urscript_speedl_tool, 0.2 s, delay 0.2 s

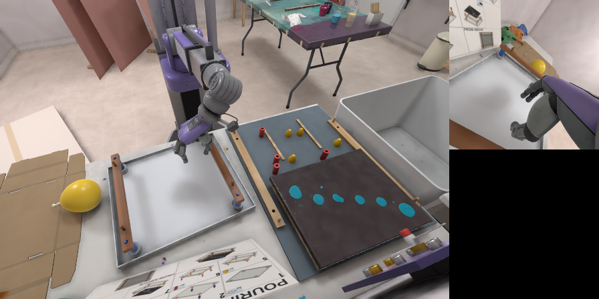R -107 509 410, -1 100 0, -94 -1 -35, 53, tips 15 14 122, 23 82 123, 6 82 123, -9 31 79, -18 32 70. Base. Camera 639, -2 76 64, 100 3 0

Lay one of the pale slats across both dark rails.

speedl(in_tool([0.065, -0.229, 0.034, 0.00, 0.00, 0.06]), a=5)
rq_move(110)
set_thumb([0.000, 0.000, 0.000])
set_index([0.000, 0.000, 0.000])
set_middle([0.000, 0.000, 0.000])
set_ring([0.000, 0.000, 0.000])
set_little([0.000, 0.000, 0.000])
set_base([0.000, 0.000, 0.00])
